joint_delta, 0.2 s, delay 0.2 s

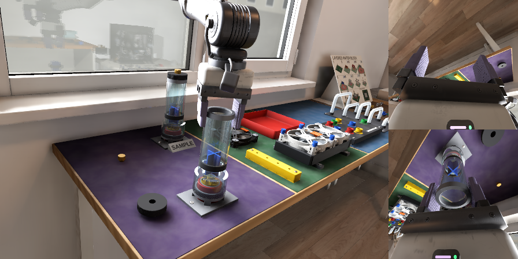R joints -21 10 -22 101 1 -79 10, 222 -164 186, 0 0 -100, 24 -97 0, 58. L joints 20 -5 -4 72 -3 -93 6, 522 164 284, 0 0 -100, 0 -100 0, 94. Torso joints 716. Base. Camera 752 -178 360, -93 -6 -36, -10 99 10

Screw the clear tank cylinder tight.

R461328675498408516836494 B500500500
